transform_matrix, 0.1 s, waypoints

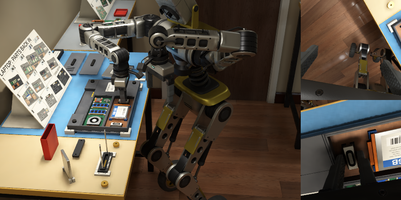R 334 -42 44, 0 0 -100, 66 75 0, 23. L 381 302 270, 0 0 -100, 0 -100 0, 110. Base. Camera 1094 1319 1054, -46 -70 -55, -82 57 -3
right matrix: -0.752 0.659 0.001 0.334 0.659 0.752 0.001 -0.042 -0.001 0.002 -1.000 0.044; gripper: 0.023
left matrix: 1.000 0.002 0.000 0.381 0.002 -1.000 0.000 0.302 0.000 0.000 -1.000 0.270; gripper: 0.110
base: 0.000 0.000 0.000

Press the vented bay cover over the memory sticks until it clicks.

right matrix: -0.759 0.651 0.001 0.334 0.651 0.759 -0.004 -0.062 -0.003 -0.002 -1.000 0.067
left matrix: 1.000 0.001 0.001 0.381 0.001 -1.000 0.000 0.302 0.001 0.000 -1.000 0.270
